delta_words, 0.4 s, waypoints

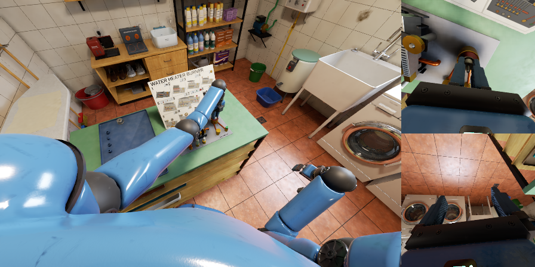R 481 611 185, 30 90 31, -70 -1 71, 94. L 93 655 591, 0 100 -1, 82 1 58, 18. Base. Camera 1587, 0 82 57, 100 0 0

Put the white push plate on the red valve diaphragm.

R right 0 L down 8 ccw 1 close 18 B500500500
